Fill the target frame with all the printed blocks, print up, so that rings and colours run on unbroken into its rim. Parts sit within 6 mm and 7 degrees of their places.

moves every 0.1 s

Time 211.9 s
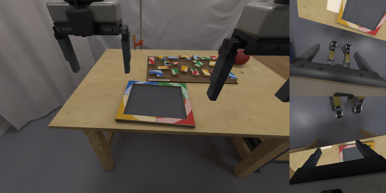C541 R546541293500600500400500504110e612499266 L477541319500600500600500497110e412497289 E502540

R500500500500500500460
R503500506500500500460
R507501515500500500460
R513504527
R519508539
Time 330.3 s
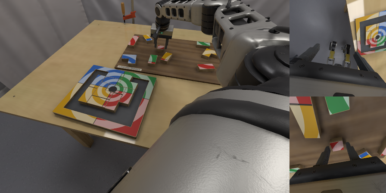C552 R526606424506597525403500523046e552537347 L420539273500600500570500571110e398494205 E454552

R500500500500500500460
R500500500500500500490
R500498500500500500490
R500486500500500500490
R500474498
R496478489
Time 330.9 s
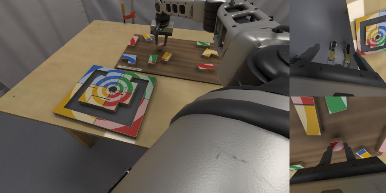C552 R526600424506597525403500523038e554535346 L420539273500600500570500571110e398494205 E454552

R490489477500501500500
R484494462e527491492 Le500501500
R480493451e528491491
R477493444499501500500
R476494443
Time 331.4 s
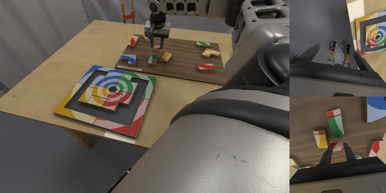C552 R517595403506596526403500524038e567531342 L420539273500600500570500571110e398494205 E454552

R475495443499501500500
R475497442
R475498442499501500500
R476500442499502500500e494497502
R475501442e488495505
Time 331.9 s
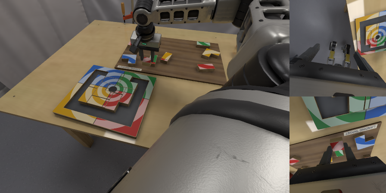C552 R504593373507596525404500526038e570530341 L420539273500600500570500571110e398494205 E454552

R474501442
R475503442499501500500
R475504442
R475506442e462498510
R475506442500501500500e456497510
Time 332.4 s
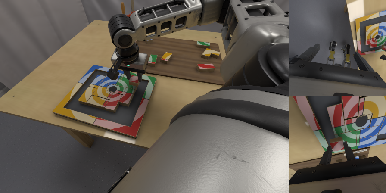C552 R491595342507597525404500528038e556529346 L420538273500600500570500571110e398494205 E454552

R476507445e450500507
R478508448499501500500e448503503
R483507459499501500500
R489504472
R494502486
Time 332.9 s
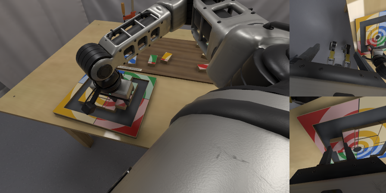C552 R481598318508596525404500529038e533531348 L420539273500600500570500571110e398494205 E454552

hold
hold
hold
R500503500
R500506500
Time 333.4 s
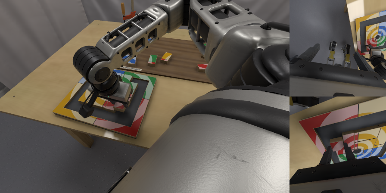C552 R480599317508597525404500529038e531531348 L420539273500600500570500571110e398494205 E454552

R500508500
R500508500
R500509500
R500510500
R499507502
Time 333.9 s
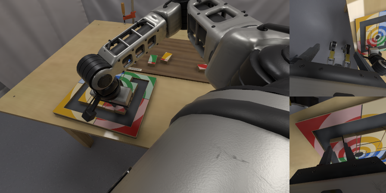C552 R480603317508597525404500529038e531534348 L420539273500600500570500571110e398494205 E454552

R498503503
R499501502
hold
hold
R500500500500500500540
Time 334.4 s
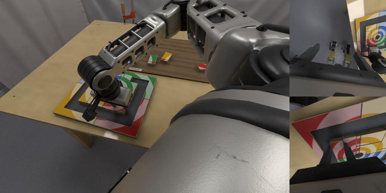C552 R480605318508597525404500529039e531534348 L420539273500600500570500571110e398494205 E454552

R500500500500500500540
R500500500500500500539
hold
R500498500
R500490500
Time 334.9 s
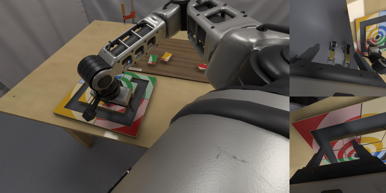C552 R480604318508597525404500529091e531534348 L420539273500600500570500571110e398494205 E454552

R502483501
R510485506499499500500
R521492514498498501500e533492500
R536495523498496501500
R547495530497495501500
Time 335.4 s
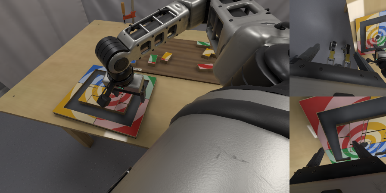C552 R491598325505597522403500525091e546530348 L420538273500600500570500571110e398494205 E454552

R553495533496495501500
R554496533496494500500
R554497533496494500500
R553498532496495500500
R554499533496495500500
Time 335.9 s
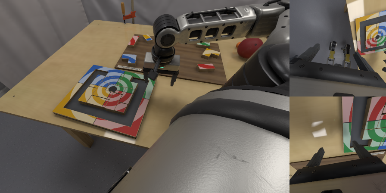C552 R519596342502599515401500515091e587534330 L420538273500600500570500571110e398494205 E454552

R554500533497494500500e542511455
R554502533497494500500
R553503533496494500500
R554504533496494499500
R553504533496494499500e510504483
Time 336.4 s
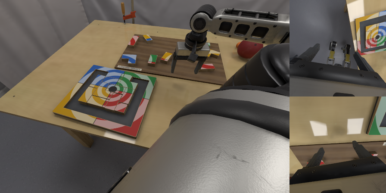C552 R548597360500600508400500505091e603537311 L420539273500600500570500571110e398494205 E454552

R553505533496495500500e506504489
R553507532496495500500e502502496
R551507531497494499500e499500502
R547508529497494499500e496500507
R536506523498496499500
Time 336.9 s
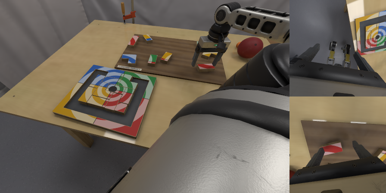C552 R575601376499600501400499495091e604539309 L420539273500600500570500571110e398494205 E454552

R524504515499497499500
R511502507
hold
R500500501
hold
R500501501
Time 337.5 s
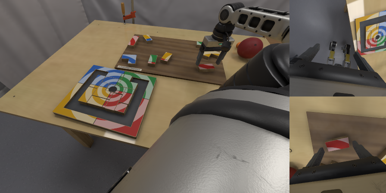C552 R579602379500600500400500493091e603538311 L420539273500600500570500571110e398494205 E454552

R500508500
R500516500
R500516500500499500500
R500512500
R500507500
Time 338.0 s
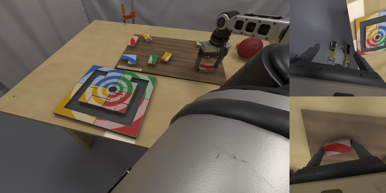C552 R580608379500600500400500492091e602538312 L420539273500600500570500571110e398494205 E454552

hold
hold
hold
R500500500500500500460
R500500500500500500460
R500500500500500500460
